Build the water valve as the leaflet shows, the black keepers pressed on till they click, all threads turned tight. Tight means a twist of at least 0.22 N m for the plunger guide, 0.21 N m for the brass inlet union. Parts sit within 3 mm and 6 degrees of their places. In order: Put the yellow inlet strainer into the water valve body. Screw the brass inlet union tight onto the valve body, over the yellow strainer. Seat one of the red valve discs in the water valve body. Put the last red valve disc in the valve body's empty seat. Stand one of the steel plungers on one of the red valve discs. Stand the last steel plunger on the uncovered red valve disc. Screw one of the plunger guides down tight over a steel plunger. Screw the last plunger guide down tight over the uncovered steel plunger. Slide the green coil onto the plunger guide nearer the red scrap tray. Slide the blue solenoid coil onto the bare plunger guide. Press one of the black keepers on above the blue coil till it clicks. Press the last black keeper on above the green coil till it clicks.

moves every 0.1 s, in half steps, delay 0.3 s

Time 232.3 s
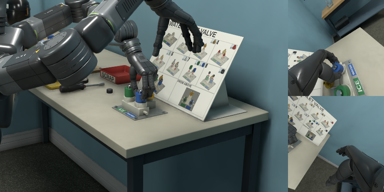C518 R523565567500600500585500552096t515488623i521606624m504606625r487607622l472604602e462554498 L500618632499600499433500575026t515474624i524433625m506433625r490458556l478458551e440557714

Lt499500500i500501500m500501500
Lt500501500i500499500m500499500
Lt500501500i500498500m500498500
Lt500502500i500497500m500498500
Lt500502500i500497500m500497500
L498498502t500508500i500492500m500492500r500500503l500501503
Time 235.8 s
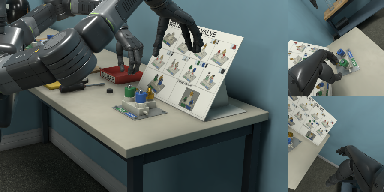C518 R523565567500600500585500552096t515488623i521606624m504606625r487607622l472604602e461554498 L487603659500600498434501576034t515478624i524429625m506429625r490460566l479461559e415560731

L452552591502502500500
L463554567502502500500
L477550539
L488540518
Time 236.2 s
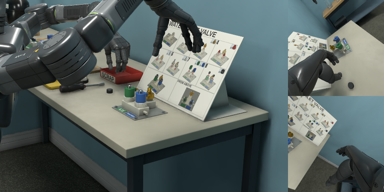C518 R523565567500600500585500552096t515488623i521606624m504606625r487607622l472604602e461554498 L475609682500600499436501577034t515478624i524429625m506429625r490460566l479461559e394572738

L496528504
L498514500
hold
hold
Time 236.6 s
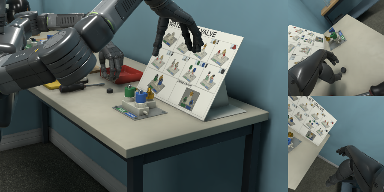C518 R523565567500600500585500552096t515488623i521606624m504606625r487607622l472604602e462554498 L470620693500600499437501577034t515478624i524429625m506429625r490460566l479461559e384578739

hold
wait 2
L500496496
hold
hold
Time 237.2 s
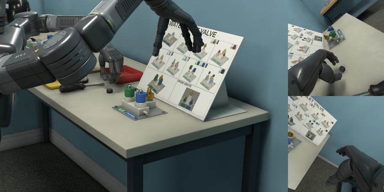C518 R523565567500600500585500552096t515488623i521606624m504606625r487607622l472604602e462554498 L470622693500600500437500577034t515478624i524429625m506429625r490460566l479461559e384578739

hold
L500508496502502500500
L502522494
L500534496
L498538498
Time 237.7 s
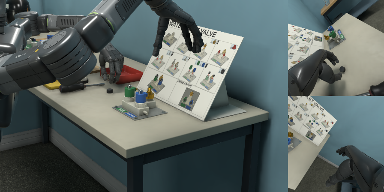C518 R523565567500600500585500552096t515488623i521606624m504606625r487607622l472604602e462554498 L470622692500600500437500577034t515478624i524429625m506429625r490460566l479461559e384578739

L498532500
L498522500500500500500
hold
L498502498
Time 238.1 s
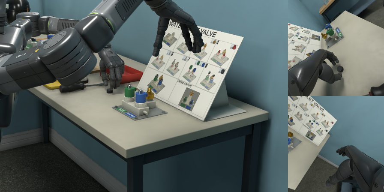C518 R523565567500600500585500552096t515488623i521606624m504606625r487607622l472604602e462554498 L470629692500600501437500578034t515478624i524429625m506429625r490460566l479461559e385579739

hold
hold
Lt500497500i500503500m500503500
Lt500495500i500505500m500505500
Lt500495500
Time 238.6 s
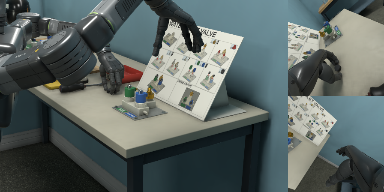C518 R523565567500600500585500552096t515488623i521606624m504606625r487607622l472604602e462554498 L470632692500600500437500578034t515478624i524429625m506429625r490460566l479461559e385579739

Lt500495500i500505500m500505500
Lt500495500i500505500m500505500
Lt500495500i500505500m500505500
Lt500495500i500505500m500505500
Lt500498500i500501500m500501500
